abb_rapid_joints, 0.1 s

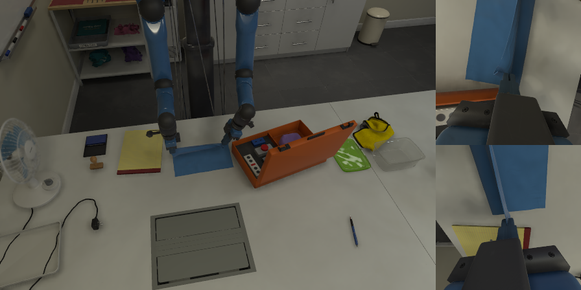R joints -1 8 97 0 -113 -92, 454 -211 89, -13 0 -99, 99 4 -13, 2. L joints -11 3 98 26 -100 -71, 432 51 77, -8 -43 -90, -99 -4 10, 2. Torso joints 701. Base. Camera 1445 -150 1182, -67 11 -74, 17 99 0
T_ROB_R: MoveAbsJ [-0.7,8.1,97.4,0.0,-113.0,-91.5], vmax, fine, tool0;
T_ROB_R: g_MoveTo 1.9;
T_ROB_L: MoveAbsJ [-10.6,3.1,97.8,26.2,-99.5,-71.0], vmax, fine, tool0;
T_ROB_L: g_MoveTo 1.6;
Set_torso [700.9];
Set_base [0.0,0.0,0.0];

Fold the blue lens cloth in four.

T_ROB_R: MoveAbsJ [-0.5,12.0,90.0,0.3,-112.1,-92.1], vmax, fine, tool0;
T_ROB_R: g_MoveTo 1.7;
T_ROB_L: MoveAbsJ [-10.5,6.3,93.1,25.2,-100.1,-71.0], vmax, fine, tool0;
T_ROB_L: g_MoveTo 0.0;
